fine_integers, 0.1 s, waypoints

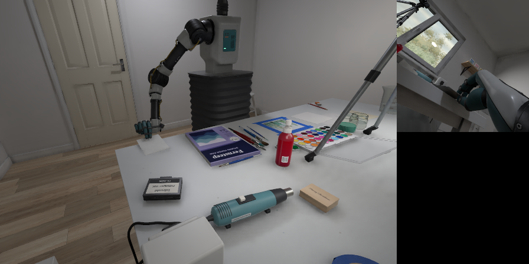R 197 -547 755, 93 -16 -34, 34 -6 94, 0, tips 15 40 124, 23 52 125, 6 52 125, -10 42 57, -22 41 52. Camera 1019 -703 1108, -82 42 -39, 47 88 -4
19652,-54673,75451,15599,13121,9178,0,1506,4013,12413,2344,5236,12527,585,5205,12499,-1011,4156,5664,-2158,4098,5154

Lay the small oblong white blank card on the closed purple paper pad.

20997,-54263,83451,15609,13118,9180,0,1630,5075,11993,2277,4877,12404,558,4678,12196,-1025,4363,5535,-2127,4111,5104
